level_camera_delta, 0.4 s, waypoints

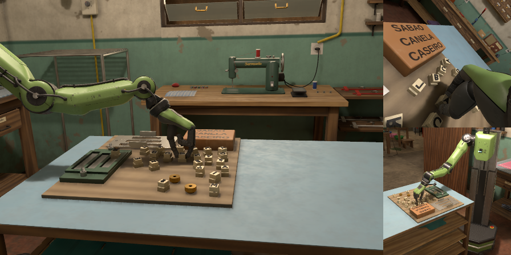R -38 372 1032, 0 99 -16, 100 0 -2, 8, tips 15 30 124, 15 63 126, 6 43 71, -10 40 63. Base. Camera 407, -1 27 96, 100 3 0

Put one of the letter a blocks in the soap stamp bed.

R499501500499498500502t500498500i500501500m500500500r500500500 B500500500
